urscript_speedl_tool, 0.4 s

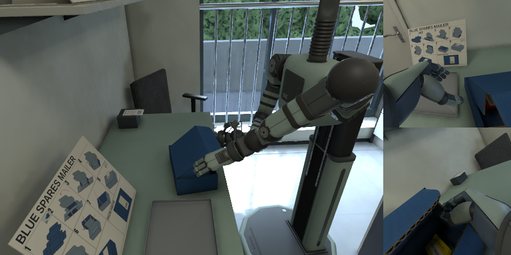R -6 591 971, -85 6 -52, -52 0 85, 0, tips 13 33 103, 19 44 106, 3 45 105, -10 43 103. L 35 516 677, -33 78 53, 86 3 51, 60, tips 13 -3 105, 18 -76 105, 3 -75 105, -10 -76 102. Base. Camera 693, -1 48 88, 100 2 0

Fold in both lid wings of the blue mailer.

speedl(in_tool([0.000, 0.000, 0.000, 0.00, 0.00, 0.00]), a=5) # right
rq_move(255) # right
set_thumb([0.000, 0.000, 0.000]) # right
set_index([0.000, 0.000, 0.000]) # right
set_middle([0.000, 0.000, 0.000]) # right
set_ring([0.000, 0.000, 0.000]) # right
speedl(in_tool([0.124, 0.030, -0.005, -0.19, -0.40, 1.16]), a=5) # left
rq_move(64) # left
set_thumb([0.000, 0.000, 0.000]) # left
set_index([0.000, 0.000, 0.000]) # left
set_middle([0.000, 0.000, 0.000]) # left
set_ring([0.000, 0.000, 0.000]) # left
set_base([0.000, 0.000, 0.000])
